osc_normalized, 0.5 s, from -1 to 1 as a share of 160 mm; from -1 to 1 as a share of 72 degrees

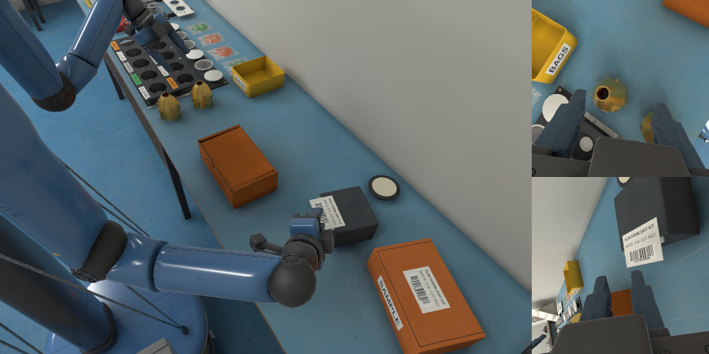R 508 -328 957, 67 55 -50, -14 -57 -81, 24. L 455 334 996, 43 -35 -83, -87 -41 -27, 70. Base. Camera 218 -615 1578, 32 55 -77, 87 -50 0

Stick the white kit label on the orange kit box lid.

[0.018, -0.038, 0.007, 0.017, 0.003, -0.011, 0.49, -0.003, 0.031, 0.015, 0.003, 0.017, 0.014, -0.50, 0.000, 0.000, 0.000]
